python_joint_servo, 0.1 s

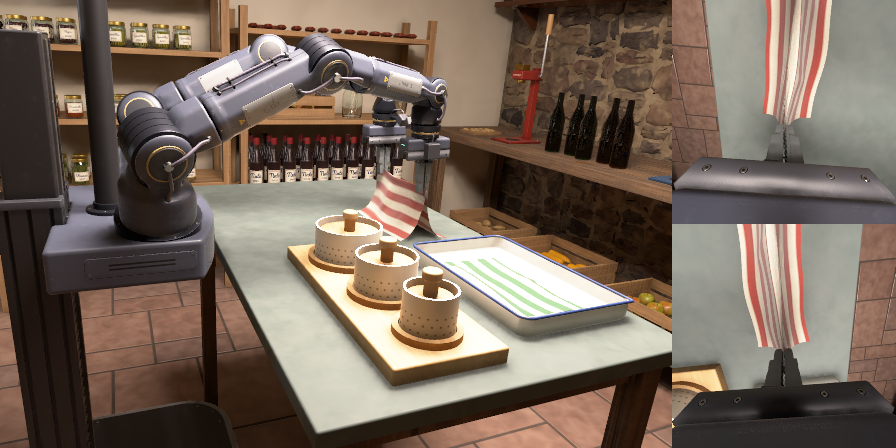R joints -11 66 3 39 -24 78 -72, 668 -96 122, 4 0 -100, 100 -1 4, 2. L joints -12 65 -5 39 -16 78 -77, 670 118 123, 3 0 -100, -100 0 -3, 2. Torso joints 538. Base. Camera 6 -1161 417, 37 88 -31, 93 -37 5
right.servo_j([-0.200, 1.154, 0.057, 0.678, -0.411, 1.367, -1.252])
right.gripper.move(0.002)
left.servo_j([-0.214, 1.142, -0.088, 0.676, -0.278, 1.360, -1.339])
left.gripper.move(0.002)
torso.move(0.538)
base.move(0.000, 0.000, 0.000)

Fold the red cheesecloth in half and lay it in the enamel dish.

right.servo_j([-0.190, 1.113, 0.053, 0.671, -0.434, 1.289, -1.292])
right.gripper.move(0.005)
left.servo_j([-0.257, 1.126, -0.103, 0.657, -0.300, 1.290, -1.293])
